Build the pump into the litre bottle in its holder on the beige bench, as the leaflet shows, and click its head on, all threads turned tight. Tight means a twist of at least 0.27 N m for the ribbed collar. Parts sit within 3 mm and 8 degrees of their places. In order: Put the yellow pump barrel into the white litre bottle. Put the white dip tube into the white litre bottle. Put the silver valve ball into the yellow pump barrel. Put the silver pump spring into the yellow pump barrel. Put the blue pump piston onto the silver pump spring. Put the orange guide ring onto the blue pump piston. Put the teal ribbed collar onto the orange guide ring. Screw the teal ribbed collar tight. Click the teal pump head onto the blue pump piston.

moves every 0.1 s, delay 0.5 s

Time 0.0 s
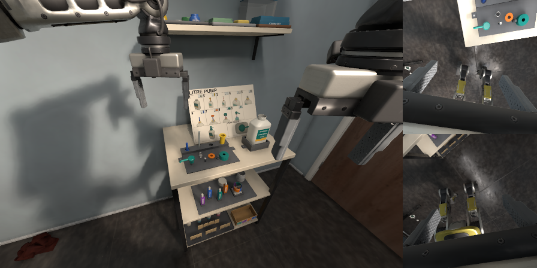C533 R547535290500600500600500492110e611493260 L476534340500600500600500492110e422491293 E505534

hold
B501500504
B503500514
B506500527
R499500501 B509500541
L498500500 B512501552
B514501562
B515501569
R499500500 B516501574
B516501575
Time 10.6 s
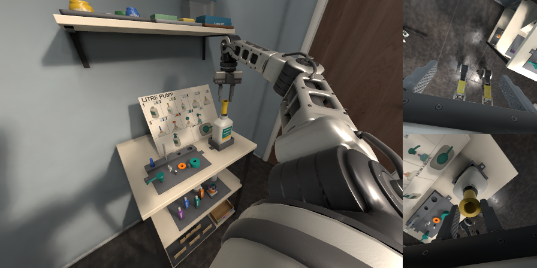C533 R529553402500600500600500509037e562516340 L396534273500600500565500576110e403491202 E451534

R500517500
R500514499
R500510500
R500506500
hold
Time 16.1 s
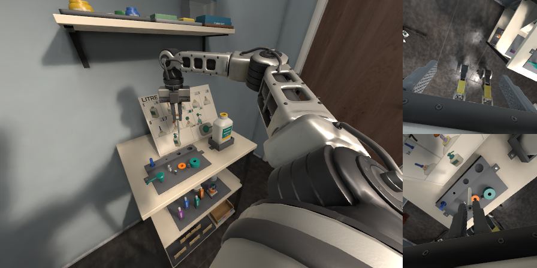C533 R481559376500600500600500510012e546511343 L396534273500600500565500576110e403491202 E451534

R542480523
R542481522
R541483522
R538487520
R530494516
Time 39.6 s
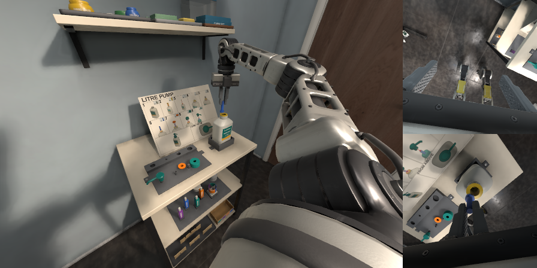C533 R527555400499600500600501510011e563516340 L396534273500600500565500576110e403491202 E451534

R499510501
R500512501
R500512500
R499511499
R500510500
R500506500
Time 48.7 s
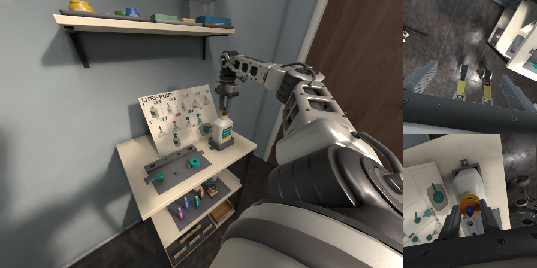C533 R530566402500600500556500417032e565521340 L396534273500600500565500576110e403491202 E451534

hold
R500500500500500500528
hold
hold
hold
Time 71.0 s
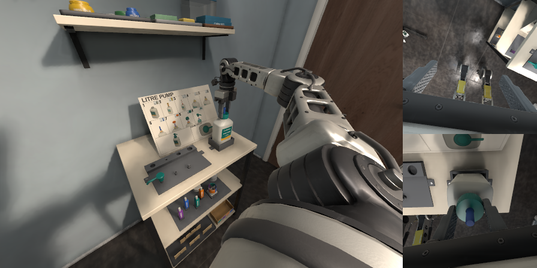C533 R529571402500600500566500575051e566523340 L396534273500600500565500576110e403491202 E451534

R500500500500452500500e499498501
R500500500500452500500
R500500500500451500500
R500500500500451499500
R500500500500452500500
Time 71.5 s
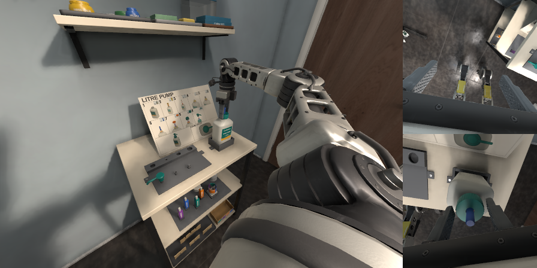C533 R529570402500600500543500590056e566523340 L396534273500600500565500576110e403491202 E451534

R500500500500452500500
R500500500500455500500
R500500500500471500500
R500500500500489500500
hold
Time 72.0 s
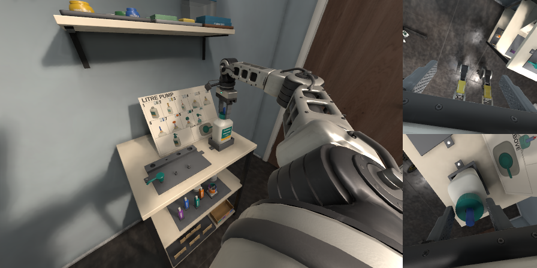C533 R529571402500600500456500590056e566523340 L396535273500600500565500576110e403491202 E451534

hold
R500500500500501500485
hold
R500500500500500500500
hold
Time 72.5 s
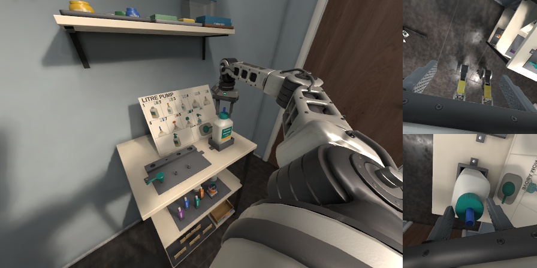C533 R529571402500600500412500547056e566524340 L396535273500600500565500576110e403491202 E451534

R500500500500503500493
R500500500500519500504e500496499
R500500500500536500500
R499500500500544500500
R500500500500546500500
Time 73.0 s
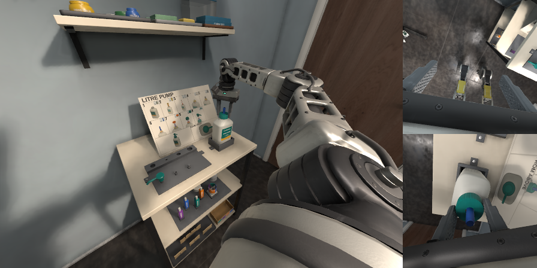C533 R529571402500600500412500548046e566524340 L396535273500600500565500576110e403491202 E451534

R500500500500546500500
R500500500500546500500
R500500500500544500500
R500500500500541500500
R500500500500533500500
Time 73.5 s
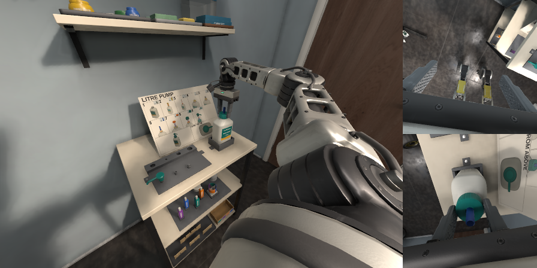C533 R529570402500600500441500581046e566523340 L396534273500600500565500576110e403491202 E451534

R500500500500525500500
R500500500500519500500e500498500
R500500500500516500500
R500500500500514500500
R500500500500511500500
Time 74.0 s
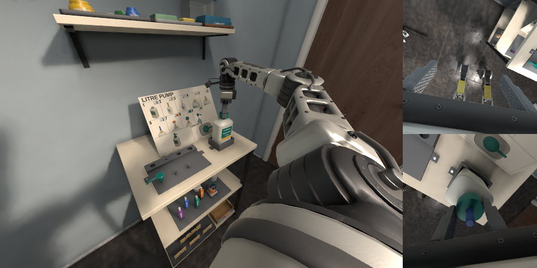C533 R529570402500600500518500598046e566523340 L396534273500600500565500576110e403491202 E451534

R500500500500507500500
hold
hold
R500500500500502500511
hold
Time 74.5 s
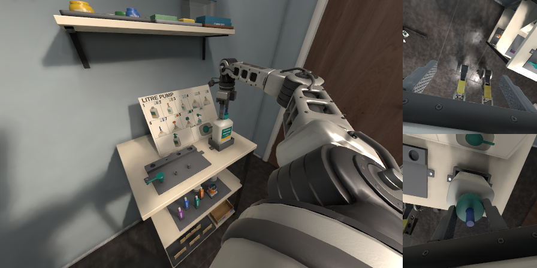C533 R529571402500600500550500586046e566523340 L396535273500600500565500576110e403491202 E451534

hold
hold
hold
R500500500
hold
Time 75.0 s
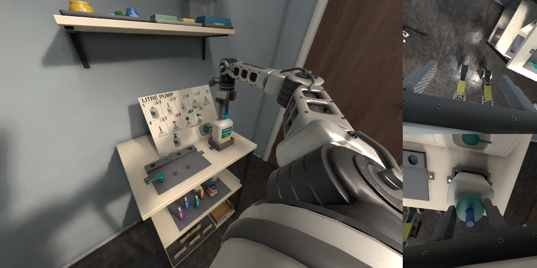C533 R529571402500600500553500585056e566523340 L396535273500600500565500576110e403491202 E451534

hold
R500486500
R499471499
R494459494500496500500
R488456488500492500500
R478465479500487500500e497485498
R469480470500483500500e500490498
R463497465500481500500
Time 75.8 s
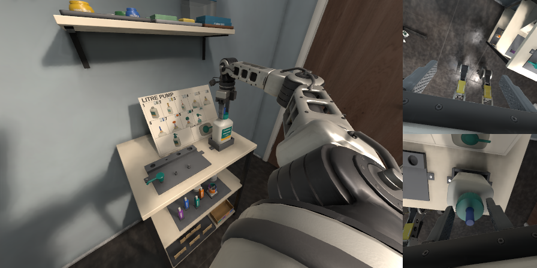C533 R529569402500600500554500584057e565523340 L396535273500600500565500576110e403491202 E451534

R461510463499481500500
R461519463499481500500
R461524463499481500500
R463527464500481500500
R464529465500481501500
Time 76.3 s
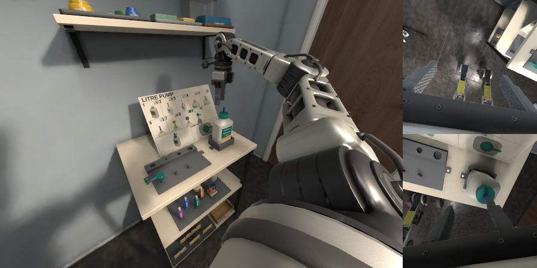C533 R520550393500600501538499592057e564516339 L396534273500600500565500576110e403491202 E451534

R464531466499481501500
R465532467499481500500e481498506
R466533468500481500500
R466533468500481501500
R467534468499481501500
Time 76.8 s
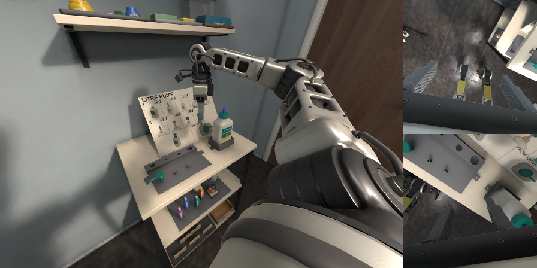C533 R500559373501600501504499600057e562518340 L396534273500600500565500576110e403491202 E451534

R467535469499481500500
R468536469500481500500
R469536470500482501500
R474533475500486501500e467505501
R479530481500490500500e472506500
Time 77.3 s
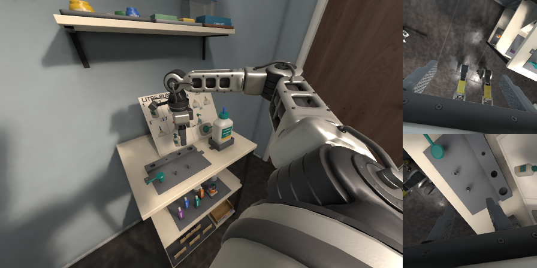C533 R481577355500600501468499595057e552519344 L396534273500600500565500576110e403491202 E451534

R488526489500494500500
R496523496
R501513500
hold
R500500500
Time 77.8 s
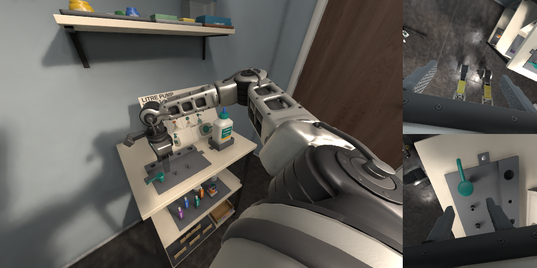C533 R464596339500600500439500580057e534522346 L396534273500600500565500576110e403491202 E451534

hold
R500500501500500500464
hold
hold
hold
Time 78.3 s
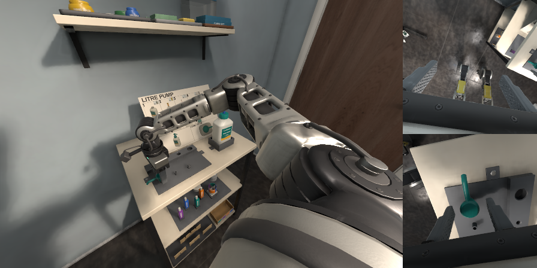C533 R461605336500600500435500576057e529526346 L396534273500600500565500576110e403491202 E451534

R500500500
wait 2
R500487500
R501473501500498500500
R507464507500489500500
R514461514500478500500
R523462522500464500500
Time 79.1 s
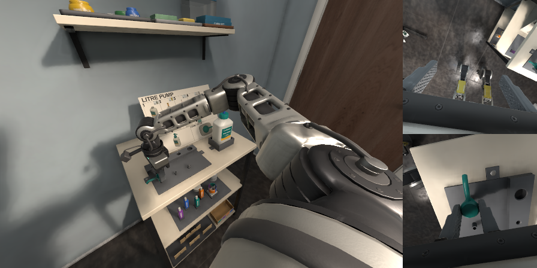C533 R461605337500600500435500576030e529526346 L396534273500600500565500576110e403491202 E451534

R529465527500454500500
R532469530500449499500e534495496
R533471532500447499500e531496495
R534474533500447499500e531499494
R535475534500447500500
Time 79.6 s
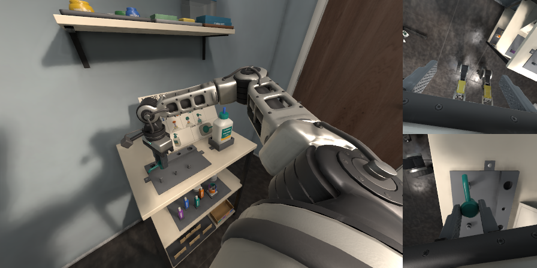C533 R466589341500600500419499559030e535521346 L396534273500600500565500576110e403491202 E451534

R535477534500447500500
R535478534500447500500
R535479534501448500500
R535480534501449500500
R535481534501449499500
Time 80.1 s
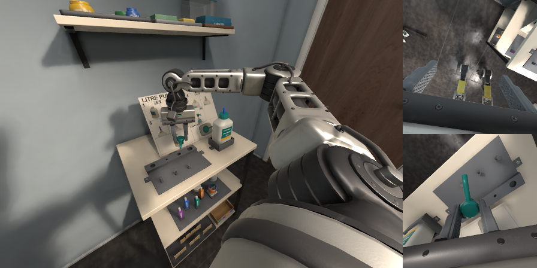C533 R483573358500600500405500469030e553519343 L396534273500600500565500576110e403491202 E451534

R535482533501449499500
R535483533500450500500e505496497
R534484533500451500500
R534486533501457499500
R534488533501466499500
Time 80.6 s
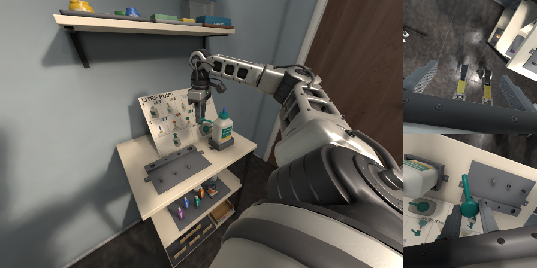C533 R502561376499600500470500405030e563521341 L396534273500600500565500576110e403491202 E451534

R529493528500478500500
R521499521500490500500
R512502513501497499500
hold
hold
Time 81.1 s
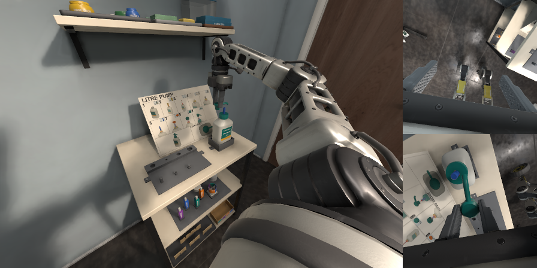C533 R521553394500600500552500414030e565520340 L396535273500600500565500576110e403491202 E451534

R500501500
R500502500
R500506500
R500509500
R500509500
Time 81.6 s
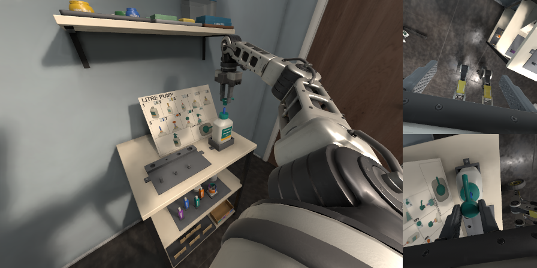C533 R529552401500600500563500423030e562519341 L396535273500600500565500576110e403491202 E451534

R500508500
R499508500
R499509500
R500510500
R501511500
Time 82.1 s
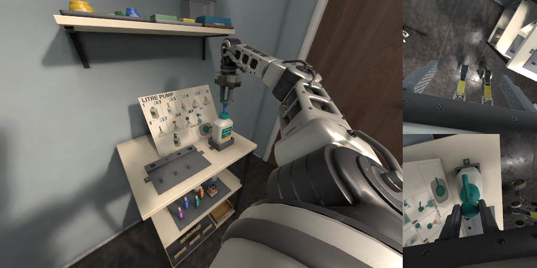C533 R529556402500600500563500422030e563520341 L396534273500600500565500576110e403491202 E451534

R501513501
R501515501
R501514501
R501514501
R502515501
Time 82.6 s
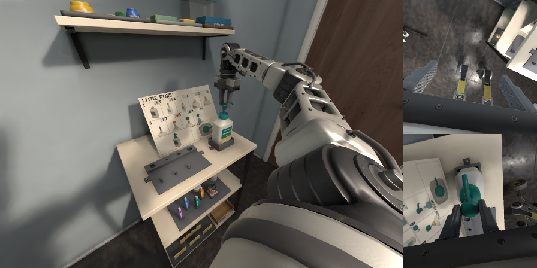C533 R529558402500600501563501423030e563521341 L396535273500600500565500576110e403491202 E451534

R502513501
R502507501
R501501501
R501500501
hold
hold
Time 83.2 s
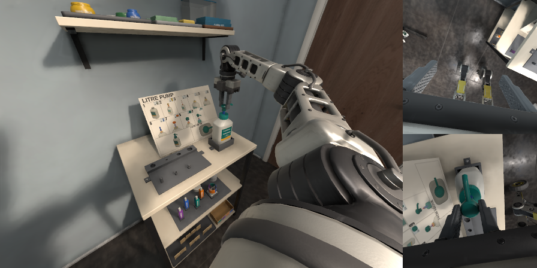C533 R529559402500600502563501423030e564522341 L396535273500600500565500576110e403491203 E451534

R500500500
R500500500500500500530
hold
hold
hold
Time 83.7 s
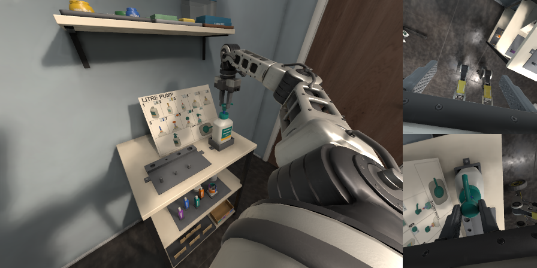C533 R529559402500600500563500422030e563521341 L396534273500600500565500576110e403491202 E451534

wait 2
R500490500
R501480499
R506474492
R512475484
R514479481
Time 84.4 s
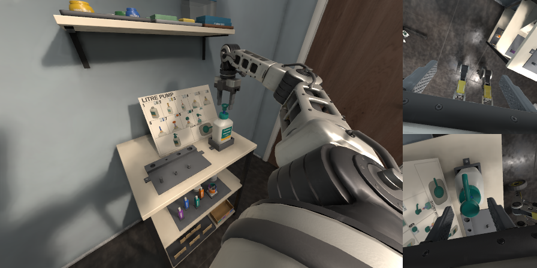C533 R529559401500600500563500422060e564521340 L396534273500600500565500576110e403491202 E451534

R514483482
R513485483e516495491
R512486484e516490489
R511488485e514489490
R509492488e512492491
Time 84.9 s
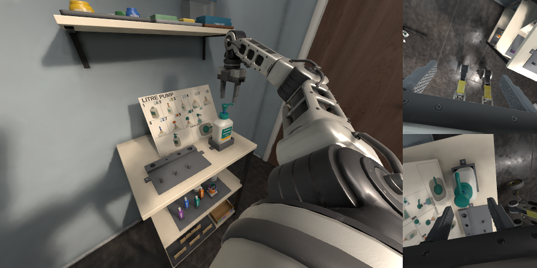C533 R532548397500600500563501422060e565520339 L396534273500600500565500576110e403491202 E451534

R505496494
hold
hold
hold
hold
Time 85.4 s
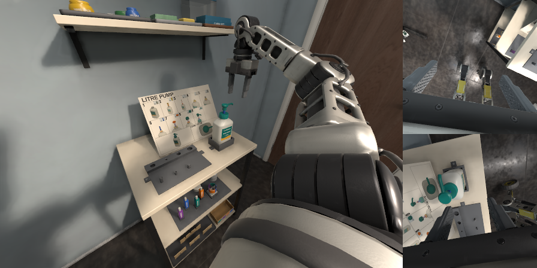C533 R539540388500600500563501423060e575516334 L396534273500600500565500576110e403491202 E451534

hold
hold
hold
hold
hold
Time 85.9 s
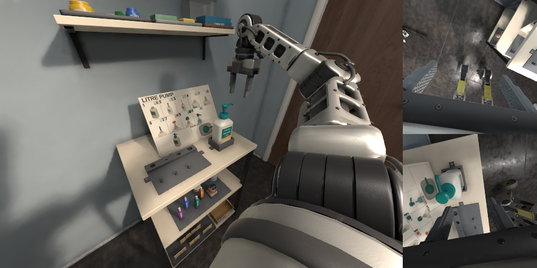C533 R540540388500600500563500423060e576516333 L396534273500600500565500576110e403491202 E451534

hold
hold
hold
hold
hold
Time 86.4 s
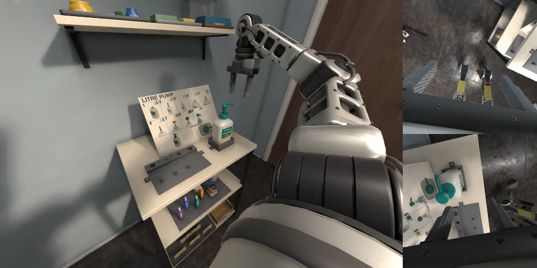C533 R540540388500600500563500422060e576516333 L396534273500600500565500576110e403491202 E451534

done
